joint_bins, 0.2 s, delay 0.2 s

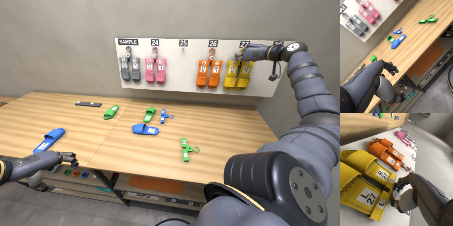R joints 122 104 -85 68 111 -53 -119, 414 -804 372, 68 -69 -26, 71 70 0, 22, tips 15 27 124, 24 64 125, 7 64 125, -10 43 56, -22 42 51. L joints 81 58 -78 120 88 -59 1, 465 137 133, 0 0 -100, -50 87 0, 61, tips 15 -9 124, 24 -84 125, 6 -85 125, -10 -40 66, -22 -39 60. Torso joints 671. Base. Head -38 40. Camera 118 -53 542, 60 -47 -64, -61 -79 0

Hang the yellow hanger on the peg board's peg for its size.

128 128 128 128 128 128 128 18 128 128 128 128 128 128 128 128 128 128 128 128 128 128 128 128 128 128 128 128 128 128 161 128 128 128 128 128 128 128 128 128 128 128 128 128 128 128 128 128 128 128 128 128
